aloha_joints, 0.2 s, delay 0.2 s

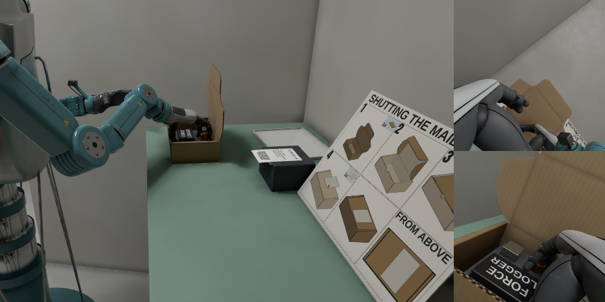R joints 39 2 -58 87 -9 -64 73, 533 80 31, 24 32 -91, 97 -5 24, 78, tips 14 -2 125, 20 76 126, 4 108 125. L joints -23 -1 20 115 116 -54 -12, 350 193 131, 31 -93 18, -94 -34 -11, 96, tips 15 12 123, 21 -106 124, 4 -106 125. Torso joints 338. Base. Camera 298 -1008 476, 29 87 -40, 95 -30 4
[-0.407, -0.015, 0.347, 2.009, 2.032, -0.941, -0.204, 1.00, 0.015, 0.012, 0.123, 0.021, -0.106, 0.124, 0.004, -0.106, 0.125, 0.683, 0.033, -1.017, 1.518, -0.159, -1.116, 1.268, 0.82, 0.014, -0.002, 0.125, 0.020, 0.076, 0.126, 0.004, 0.108, 0.125, 0.338, 0.000, 0.000, 0.000]

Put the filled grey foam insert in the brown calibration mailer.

[-0.407, -0.015, 0.347, 2.010, 2.032, -0.941, -0.204, 1.00, 0.015, 0.012, 0.123, 0.021, -0.106, 0.124, 0.004, -0.106, 0.125, 0.694, 0.027, -1.011, 1.499, -0.150, -1.108, 1.262, 0.95, 0.015, -0.011, 0.124, 0.020, 0.091, 0.126, 0.004, 0.107, 0.125, 0.338, 0.000, 0.000, 0.000]
